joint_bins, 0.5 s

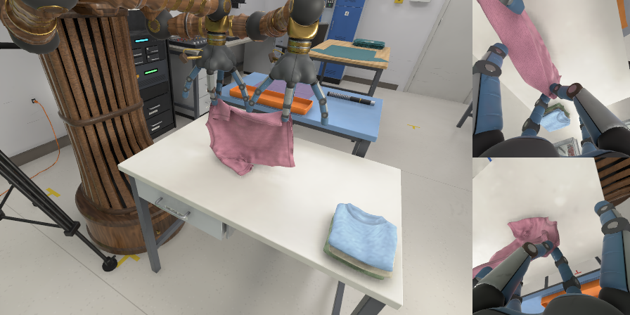R joints 18 109 -91 109 -73 83 159, 544 78 914, 0 0 -100, -36 93 0, 0, tips 0 -8 180, 115 0 177, 0 11 180, -116 0 177. L joints 24 93 -77 74 89 -102 -21, 804 103 929, 1 -1 -100, -33 95 -1, 0, tips 0 9 179, 115 0 177, 0 -10 180, -115 0 177. Torso joints 113. Base. Camera 1063 -553 1231, -45 69 -57, 81 58 6

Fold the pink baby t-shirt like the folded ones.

101 140 137 97 144 144 129 0 128 128 128 128 128 128 128 128 128 128 128 128 147 154 120 124 155 127 109 0 128 128 128 128 128 128 128 128 128 128 128 128 128 128 128 128
